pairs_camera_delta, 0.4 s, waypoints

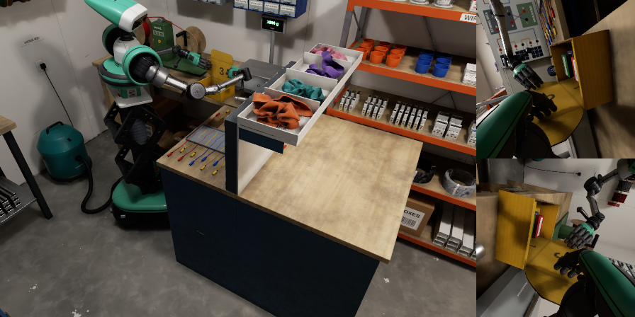R -5 -524 2200, 25 -17 95, -96 -18 22, 79, tips 15 0 124, 21 94 126, 4 94 126, -12 95 122, -27 92 108. L -215 -632 2341, 78 11 62, -46 -56 68, 80, tips 15 1 124, 21 -94 125, 4 -94 125, -12 -95 121, -27 -94 107. Base. Camera 1982, 1 -78 -63

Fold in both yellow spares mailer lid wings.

R: position x=-6 y=-3 z=+5 rotation rx=-0.5 ry=-0.3 rz=-0.4 grip=-9 thumb thumb_x=+0 thumb_y=+6 thumb_z=+0 index index_x=+0 index_y=-4 index_z=+0 middle middle_x=+0 middle_y=-4 middle_z=+0 ring ring_x=+0 ring_y=-5 ring_z=+0 little little_x=-1 little_y=-6 little_z=+1 | L: position x=+6 y=+3 z=-4 rotation rx=+0.0 ry=+0.1 rz=+0.7 grip=-11 thumb thumb_x=+0 thumb_y=-7 thumb_z=+0 index index_x=+0 index_y=+7 index_z=+0 middle middle_x=+0 middle_y=+5 middle_z=+0 ring ring_x=+0 ring_y=+5 ring_z=+0 little little_x=+0 little_y=+5 little_z=+2 | base forward=+0 left=+0 turn_left=+0.0
